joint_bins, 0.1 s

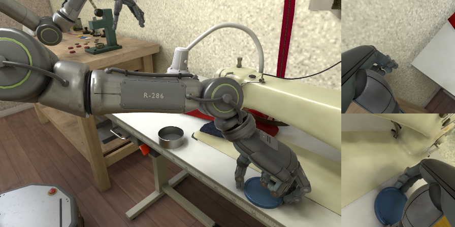R joints 40 32 36 5 -50 39, 779 -621 15, 1 -1 -100, 71 -70 1, 80, tips 17 4 148, 28 101 149, 8 102 149, -12 48 70, -26 48 63. L joints 39 16 101 13 -101 13, 728 266 254, 0 0 -100, -100 0 0, 114, tips 18 13 147, 25 -124 148, 5 -124 149, -15 -125 145, -33 -123 122. Torso joints 807. Camera 464 -863 414, 33 80 -50, 92 -40 -4

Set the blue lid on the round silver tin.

126 128 132 127 126 130 144 128 128 128 128 128 128 128 128 128 128 128 128 128 128 128 128 128 128 128 128 128 255 128 128 128 128 128 128 128 128 128 128 128 128 128 128 128 128
